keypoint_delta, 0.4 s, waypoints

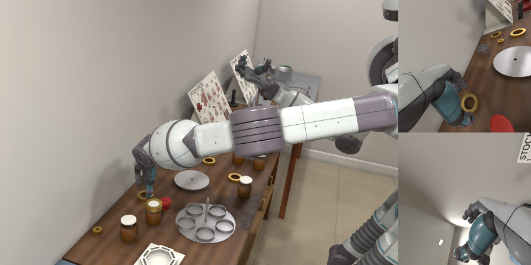R 269 404 1559, 6 -70 -71, -100 0 -8, 81, tips 21 7 153, 33 108 154, 9 108 155. L -145 812 1183, 0 100 0, 39 0 -92, 70, tips 21 -13 153, 33 -103 155, 9 -103 154. Base. Camera 862, 3 43 90, 100 -7 0

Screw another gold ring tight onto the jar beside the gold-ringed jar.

R500500501505501500496501499t500499500i500501500 L501536499500499497497499505t500500500i500500500m500500500 B500500500
